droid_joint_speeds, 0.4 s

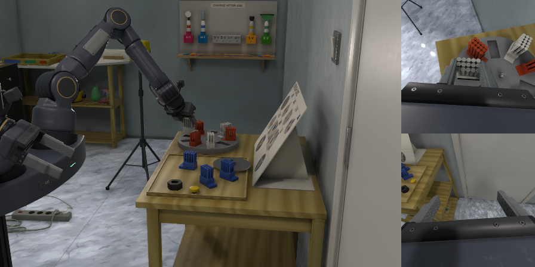R joints 30 -8 -14 140 83 38 41, 375 -305 248, 82 27 -50, 31 -95 0, 110. L joints 60 37 28 107 61 -56 129, 395 602 90, 15 72 -67, 98 -20 0, 40. Torso joints 536. Base. Camera 879 -1098 591, -24 92 -30, 97 25 0

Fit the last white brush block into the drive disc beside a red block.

[0.00, 0.00, 0.00, 0.00, 0.00, 0.00, 0.00, 0.00, -0.01, 0.05, -0.02, -0.01, -0.04, -0.01, 0.04, 0.99, 0.000, 0.000, 0.000, 0.000]
